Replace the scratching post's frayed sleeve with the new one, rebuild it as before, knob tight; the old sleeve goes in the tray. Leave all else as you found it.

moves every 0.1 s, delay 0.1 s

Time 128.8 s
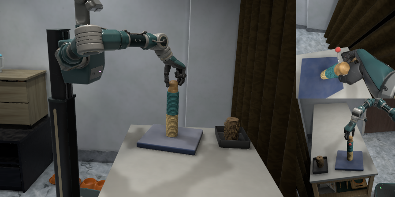C514 R530569588500600500574500568050t515514625i524579625m506580625r490540566l479539559e449520520

R499501502500450501500
R499501502500447501500
R499500502500446500500e536514524
R498500502500445500500
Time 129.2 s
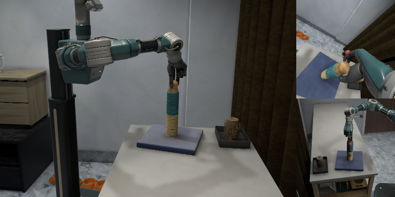C514 R530569588500600500523500597050t515514625i524579625m506580625r490540566l479539559e458528524

R498500502499444500500
R498501501499444500500e537503539
R499500501499458500500
R499499501499478500500
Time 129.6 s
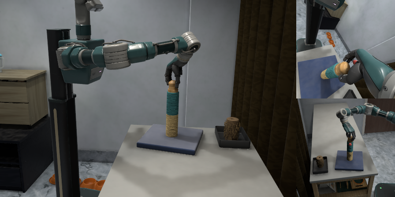C514 R530569588500600501449499586050t515514625i524579625m506580625r490540566l479539559e472531536

hold
hold
R499500501
Rt500504500i500496500m500497500
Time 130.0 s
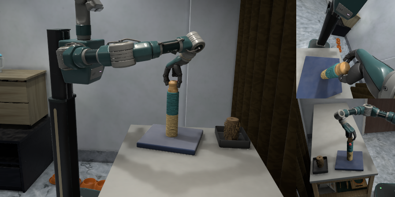C514 R530569588500600501434500575050t515514625i524579625m506580625r490540566l479539559e476530540

R499500502t500505500i500495500m500495500
Rt500505500i500495500
Rt500505500i500494500m500495500
Rt500500499m500495500
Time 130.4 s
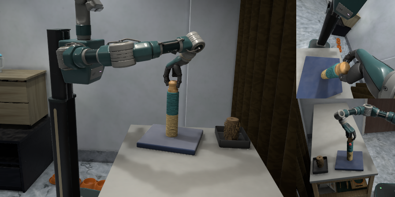C514 R530569588500600500434500575042t515518625i524575626m506575625r490540566l479539559e476530540

Rt500502500i499499500m500499500
Rt501520495i498492498m500493497r500501498l500500499
Rt503537488i498484495m500485494r500500497l500500497
R499500501500505500500t505546481i498478493m500480492
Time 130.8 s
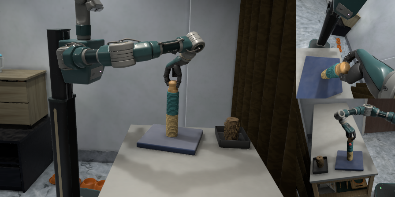C514 R530569588500600500434500575037t515520624i523571625m506572625r490540565l479539559e476530540

R499499502500525500500t505543482r500500497
R499498502500546500500t505543482i497477493m499479492r500500497l501500498e471497468
R499498502500558500500t504540484i497479494m499481493r500500497l501501498
R500498502500560500500t503534489i497483496m499484495r500500497l501501498
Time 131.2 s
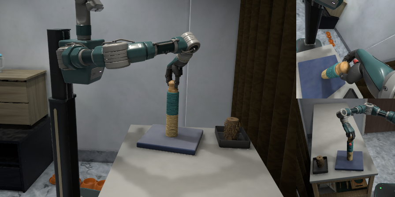C514 R530570588500600500479500598034t515522624i525571625m506572625r490540561l479540555e466529530

R501498502500559499500t503526492i497487496m500488496r500500497l500500498e459487470
R501498502500557499500t503519496i497491498m500491498l500500498
R501498501501552499500t502512498i498494499m500494499r500501497l500500498e468471486
R501498501501548499500t501510498i499494499m500495499l500501498
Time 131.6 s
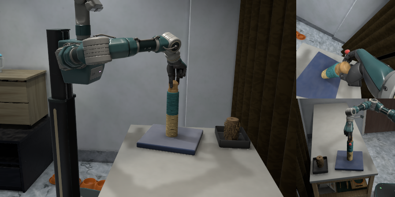C514 R530570588499600499554501584036t516520625i524572625m506572625r491540558l479540553e452522521

R501498501501545499500t500512498
R500498502501544499500t500517496i499491498m500493498r499501499
R500498502501543500500t501525493i498487497m499489496r499502500l500501500e497470511
R500498502500544500500t502530491i498485496m499487495e505478513
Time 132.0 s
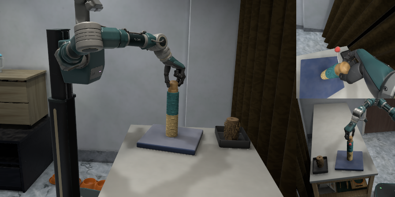C514 R530570588500600500592500538036t515520624i524571625m506572625r490542556l479541551e447510523

R500498501500547500500t503531491i498484496m499486496r500502499e515490514
R500497501500551500500r500501499
R500498501500555500500t504530491m500487496l500500499
R500498501500559500500t504528492i497487497m500489496e533480539
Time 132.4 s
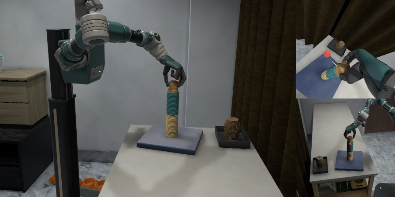C514 R530570588500600501598500481035t515520625i525570625m506571625r490543556l478542551e452507527

R500498501500560500500t503523494i498489497m500491497
R500498501500561501500t503520496i498491498m500493498e535486547
R499499501500561501500t504518496i498492498m500494498e532488549
R499499501500561501500t505516497i498493499m500494498
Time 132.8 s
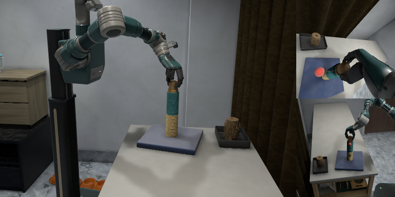C514 R530570587501600501545500410036t513520625i524570625m506571625r490543556l478542551e468498548

R498499501500561502500t506515497i499494498m500495498e527504540
R498499501500556502500t506516497i499493498m500493498
R497499501500536502500t505519496i499492498m500491497
R497499502500515501500t505525494i498489498m500488497
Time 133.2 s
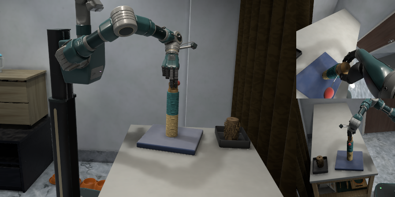C514 R531569587501600500479500402036t515520624i524570625m506573625r490543556l478542551e475499559

R496499502t505529492i498487497m499485495
hold
Rt505526493i498489497m499486495
R497499502500498501500t502513498i499495499m500494498
R497499502500495501500t499500500i499500500m501500500
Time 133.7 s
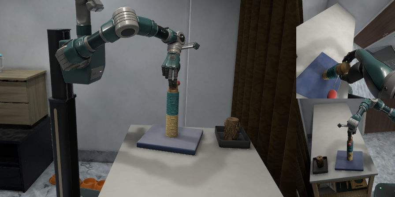C514 R531569587501600500474500404035t515521625i525569625m506572625r490543556l478542551e477500560

R497499502500482501500t499499500i500501500m501501500
R498499502500464500500t499499500i499502500m501502500e487493483
R499499502500450500500t499499500i500502500m500503500
R499499502500444500500t499498500i500503500m500504500
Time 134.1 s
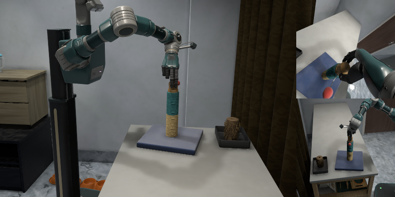C514 R530569587501600500506500400040t515518625i525572625m507574626r490543556l478542551e472498554

R500500502500444500500t500494499i500507500m500505500r500500503l500499501e473500462
R500500501500444500500t500496500i499506500m500503500r500500504l501498505
R499499502500457500500t500498500r500499504l500498504
R498500502500478500500r500498506l501499506
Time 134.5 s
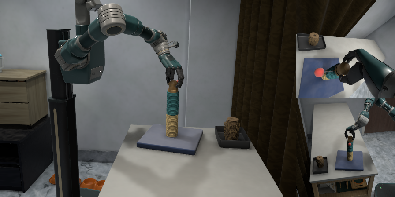C514 R530569587500600500573500432051t515513625i524579626m507579626r490543559l478540553e461499540

Rr500499504
R500500503l501500504
Rr500500502l500500502
Rt500504500i500496500m499496500r500499502
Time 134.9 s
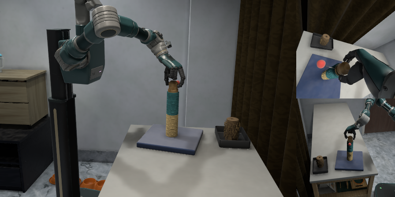C514 R530569588500600500580500440050t515514625i524579625m507579626r490542564l479539559e461500539

Rt500505500i500495500m499494500
Rt500505500i500495500r500499501
Rt500505500i500494500m500494500
Rt500501500i500498500m500499500
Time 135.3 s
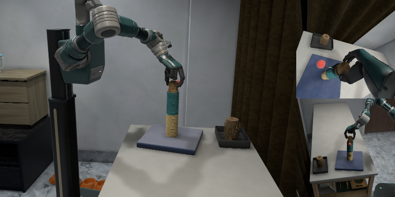C514 R530569588500600500580500440041t515518625i524574626m506574626r490540566l479539559e461500538

Rt502518496i499492498m500491497r500500499l500500499
Rt503535489i498485496m500484494r500500497l500500497
Rt505544482i498480494m499479491l501500497
R500499501500505500500t505542483r500500497
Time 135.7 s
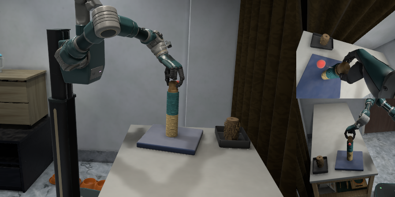C514 R530570588500600500580501440036t515521624i524571625m506572625r490540564l478539557e461500538

R500499501500524500500i497479494m500478492r500500497l501501498e513493520
R500499502500544500500t504537486i497481495m500480493l501501498
R499499502499556500500t506531490i497485496m500484495r500500497l500500498
R498499502500559501500t507523494i498489498m499487496r500500497l500500498e529502540
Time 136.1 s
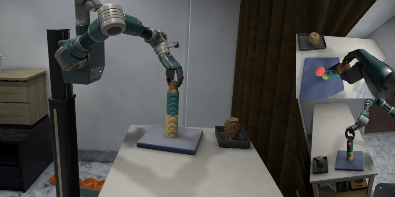C514 R531570588500600500543500410035t510522624i525570625m506573626r490540560l479540554e468498549

R497499503500559501500t508517496i498492498m500490497l500500498
R497500503500554501500t509512498i498494499m499491498r500501497l500501498
R498499504500535500500t510508499i498495499m500493498l500501498
Rt508507499
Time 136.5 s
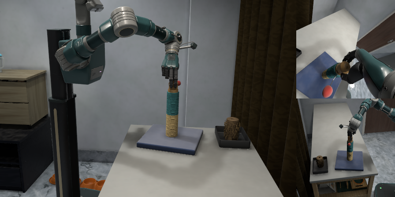C514 R530570588500600500479500402036t512522624i525573626m506573626r490541557l479541552e476500559

Rt506512498i498491498m500490497r499502499
R498499503t503520495i498487497m499486495r499502500
Rt504528492i497483496m499482494
R499499503500498500500t502513498i499492499m500492498r500499500
R499499503500496500500t500499500i500501500m500501500
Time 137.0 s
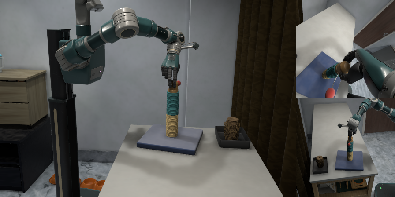C514 R530570588500600500474500404035t516522624i524572626m506573626r490543557l478541551e477501560

R499499503500482500500t500498500i500501500m500502500e494494494
R500499502500463500500t500497500i500502500m500502500
R500499500500449500500t500497500i500501500m500502500
R500499500500444500500t500496500i500502500m501502500e475496465
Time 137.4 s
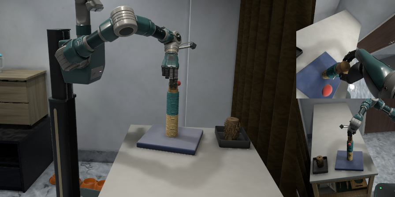C514 R530569588500600500507500400041t516520624i525576626m506577626r490541556l478541551e472499554

R500499500500444500500t499495500i499505499m500504499r500500503l501498502
R499499500500445499500i499504499m500503499r500499504l500498505e470504459
R499499500500458499500i499502500l500500504
R499499501500478499500r500499506l500500503
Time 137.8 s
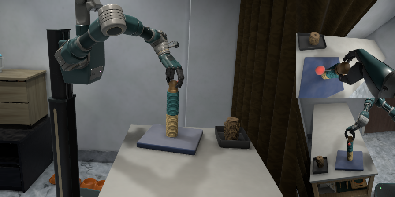C514 R530569587500600500573500432050t516515624i524580625m506580625r490541560l478539554e461499540

Ri500499500m500499500
Rr500500504l500500502
Rr500500502l500500502
Rt499503500i500497500m500497500l501500503
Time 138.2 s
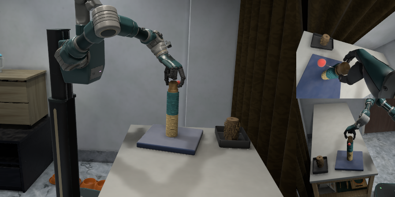C514 R530570588500600500580500440050t516514624i524579625m506579625r490540565l478540557e461500539

Rt499505500i500495500m500495500r500500501
Ri500495500m500495500
Rt500504500i500495500m500495500
Rt500499500i500495500m500495500
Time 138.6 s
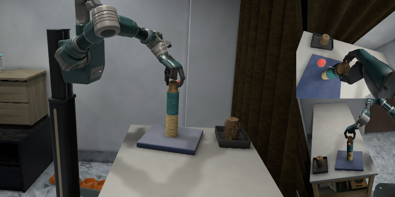C514 R530569588500600500580500440041t515518624i524574625m506574625r490540566l479539559e461500538

Rt501509499m500496499r500500499
Rt502527493i499489497m499489496r500500497l500500498
Rt505543484i498482495m499482493
R499499501500505500500t505544482i497480494m499480492r500500497l501500497
R500499501500524500500t505545481i497478493m500477491r500500497
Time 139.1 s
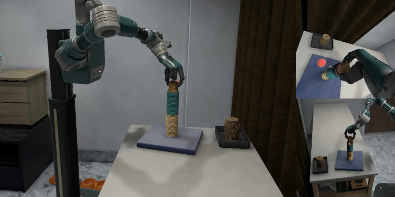C514 R530570588500600500580500440036t515521624i524571625m506572625r490540564l479540558e461500538

R500499501500545500500t505543482m500478491r500500497l501500498e525493535
R499499502499557501500t507539486i497481495m499480493r500500497l500500498
R497499501499559501500t513531491i497487497m498484495r500500497l500500498
R496499501500559501500t517522494i497492498m498487496l500500498e526507536
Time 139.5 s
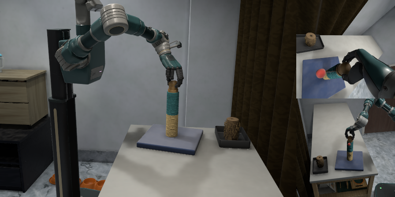C514 R531570588500600500533500406033t505523623i526568625m507574625r490540560l479540555e471499553

R495498502500554500500t518515497i497494498m499489497r500501497l500501498e522509530
R499498504500535500500t517510499i497494498m500493498l500501498e515507520
R503498504500515500500t514506500i497494499m500498500l500501498
Rt509505500i498494499r499501499
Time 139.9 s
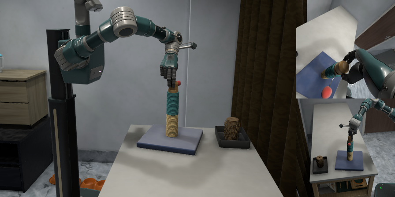C514 R529569588500600500475500403035t512522624i524574626m506571625r490541557l479541552e477501560

Rt505512498i498489498m500494498r499502500
Rt504519496i498485497m500490497
Rt502509499i499493499m500495499r500501500
R501498502t500499500i500501500m500501500r501499500
Rt500498500i500501500
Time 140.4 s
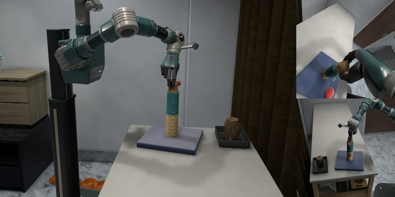C514 R529569588499600500473500404037t516521625i523575626m505572626r490542557l478541551e477501561

R501498502t500498500i500502500m500502500r500499500
R501491502t500497500i500502500m500501500
R500479502t500496500i500503500m500502500
R495467502500496500500t500491499i500508499m501508499r500499503l500499503e488480502
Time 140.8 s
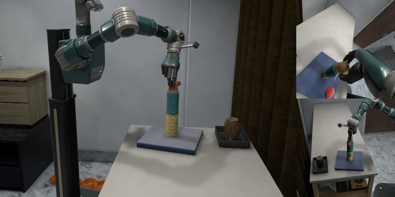C514 R530566588500600500474500404044t515518625i524578626m505576626r490541557l478541551e476499561

R488462502500489500500t500487500i500512499m501514499r500499506e479470501
R481464501500481500500t500484500i500515500m501517500l500499506e472468493
R475472502500475500500t500483500i500515500m500516500r500499503e467470488
R472480502500472500500t500485500i500510501m500513500r500500502l501499504e465474484
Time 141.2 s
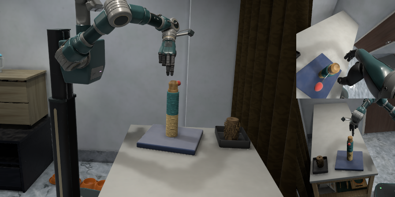C514 R524552589500600500496500400079t515501625i524595626m506594626r490540563l478540557e466487559

R471483502499471500500i500506500r500500502l500500502e466481480
R472484502499471500500i500502500e468489475
R472484502500471500500r500500502l500500501e468494472
R472485502500472500500
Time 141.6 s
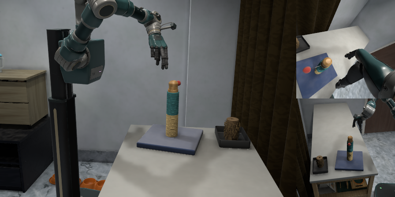C514 R513546589500600500535500406094t515491624i524600626m506602625r490540565l478539559e452481550

R474485502500474500500
R481489502500481500500
R491494502500491500500
hold
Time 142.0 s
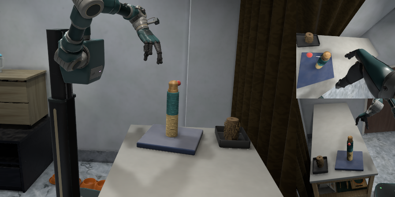C514 R505542589500600500559500419094t515491624i524600626m506602625r490540566l478539559e443482542

hold
hold
hold
hold
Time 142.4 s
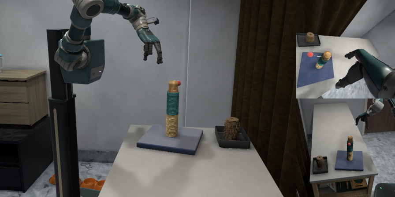C514 R505542589500600500559500419094t515491624i524600626m506602625r490540566l478539559e443481542

hold
R499500502
hold
hold
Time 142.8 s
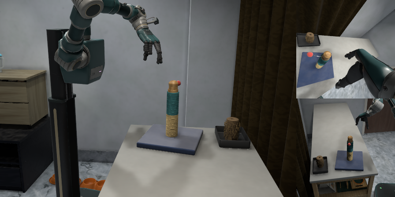C514 R505542589500600500559500419094t515491624i524600626m506602625r490540566l478539559e443481542

hold
hold
hold
hold
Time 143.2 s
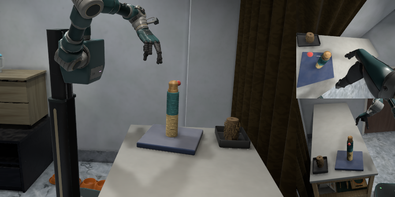C514 R505542589500600500559500419094t515491624i524600626m506602625r490540566l478539559e443481542

done
